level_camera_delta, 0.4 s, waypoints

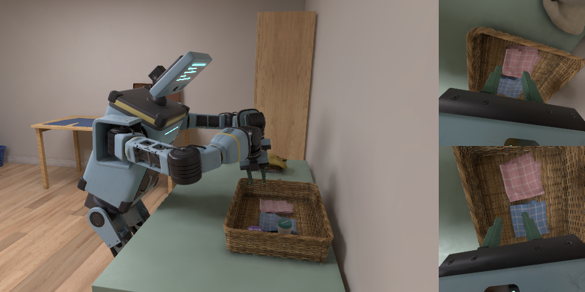R 159 449 1187, 22 94 26, 97 -19 -13, 40. L 192 446 1358, 14 98 -17, 98 -16 -10, 40. Base. Camera 622, 0 25 97, 100 -1 0

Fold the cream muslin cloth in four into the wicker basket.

R500500500 L587501608524544489503
